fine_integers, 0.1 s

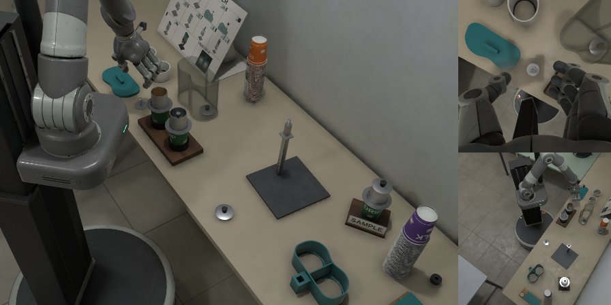R 84 495 149, 9 23 -97, 95 -32 1, 81, tips 0 -60 176, 30 44 178, 0 44 178, -30 43 178. Base. Camera 530 -823 1217, -6 69 -73, 99 15 6
8448,49467,14929,-24247,-17463,-3117,8056,0,-5970,17587,3034,4378,17815,0,4416,17824,-3034,4334,17803,0,0,0

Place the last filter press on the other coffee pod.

8157,49307,10317,-23939,-17562,-3408,5959,0,-4870,17587,3034,3178,17815,0,3216,17824,-3034,3134,17804,-4,1,0
